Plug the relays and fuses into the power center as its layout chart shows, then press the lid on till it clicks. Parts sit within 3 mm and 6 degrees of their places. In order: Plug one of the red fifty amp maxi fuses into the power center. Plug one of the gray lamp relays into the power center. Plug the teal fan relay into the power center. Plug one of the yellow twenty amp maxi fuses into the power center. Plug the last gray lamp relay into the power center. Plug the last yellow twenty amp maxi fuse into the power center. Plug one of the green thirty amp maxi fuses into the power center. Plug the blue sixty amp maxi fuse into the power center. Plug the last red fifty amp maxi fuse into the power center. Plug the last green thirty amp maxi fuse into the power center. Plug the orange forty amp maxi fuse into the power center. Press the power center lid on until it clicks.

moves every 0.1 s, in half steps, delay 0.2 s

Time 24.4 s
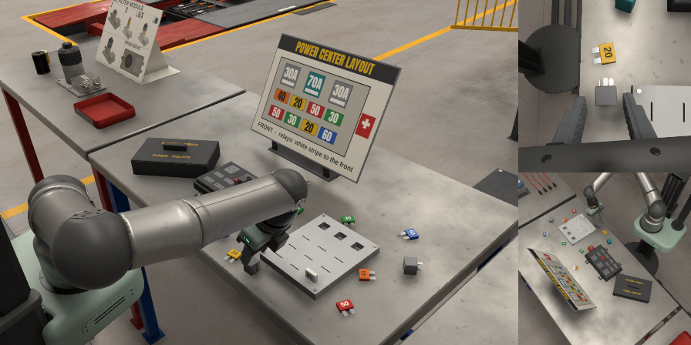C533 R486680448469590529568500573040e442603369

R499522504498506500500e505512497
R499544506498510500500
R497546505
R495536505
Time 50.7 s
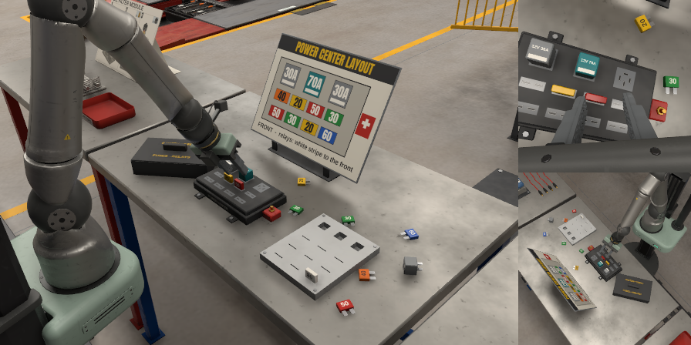C533 R478670513543586526584472454040e416547457

R598500420465456483500
R600500420467460483500
R600502420469462484500e551516471
R600502420468462486500e556520464
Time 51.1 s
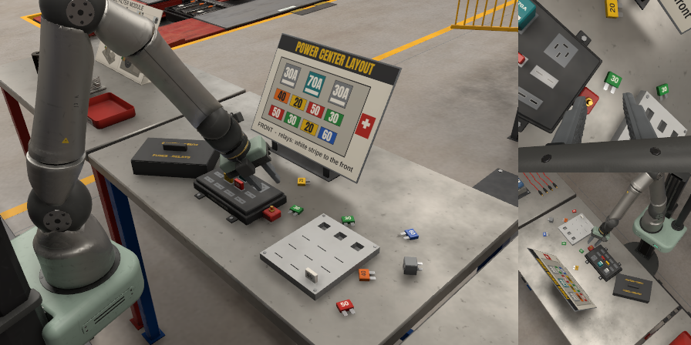C533 R502670494549585519587450500040e426549452

R600504418466462487500e559522461
R599506422466462487500e560526457
R601506422466462487500e558532452
R602508420462460486500e557538450
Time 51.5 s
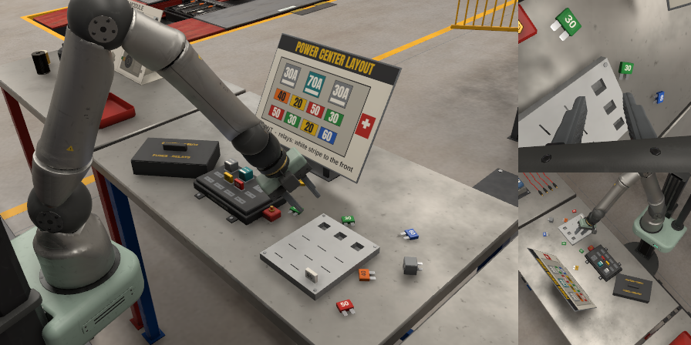C533 R524671476553584513576446538040e439555443

R599510422460458488500
R599514424453452489500
R598516428447446487500
R585520440443444489500
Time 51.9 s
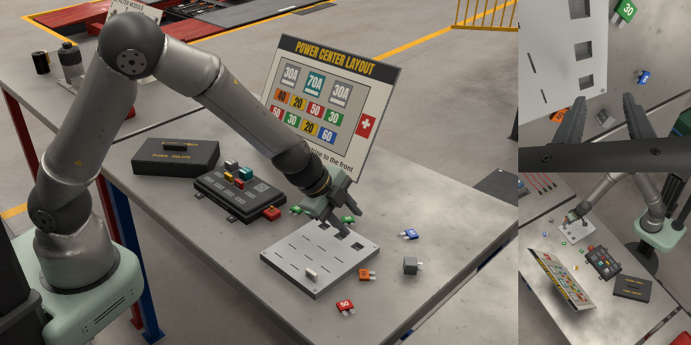C533 R543673460557582507557455569040e449562434

R569520451443446491500
R544520472456458493500
R522518490473474495500
R510510500486488497500
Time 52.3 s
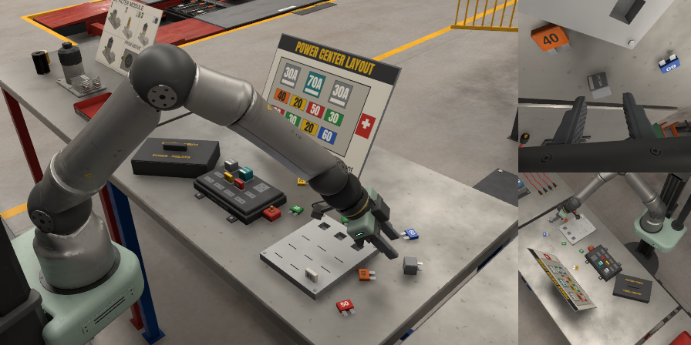C533 R563678445562578497516491598040e462573429

hold
hold
hold
hold
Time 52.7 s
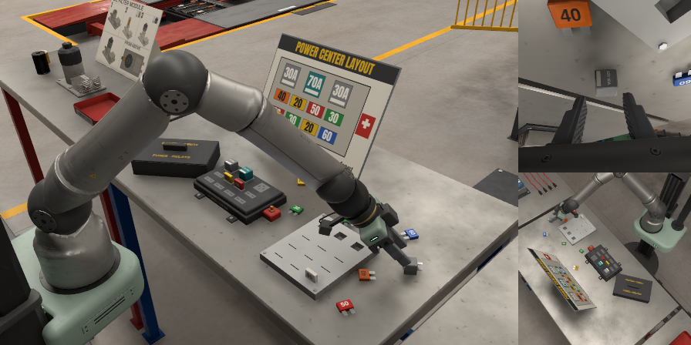C533 R565680444564577495508500600040e463574430

hold
R509520504500510498500e516516501
R517538505500518498500e531534506
R520542504500514500500
R513532498
